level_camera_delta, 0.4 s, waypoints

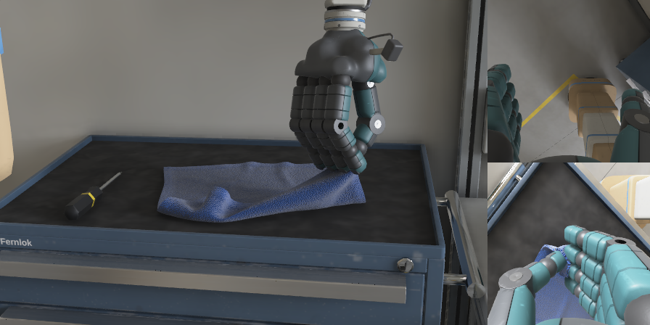R 136 319 976, -4 97 -25, -86 -16 -48, 0, tips 0 -16 181, 43 4 184, 14 4 184, -14 4 184, -43 4 184. L -932 309 862, 0 100 0, 83 0 57, 156, tips 0 97 180, 43 -93 183, 14 -93 183, -14 -93 183, -43 -93 183. Camera 407, -1 32 95, 100 3 0

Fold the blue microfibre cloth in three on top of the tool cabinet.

R503511529514528493501t500531483i500486493m500486493r500486493l500486493 L500500500
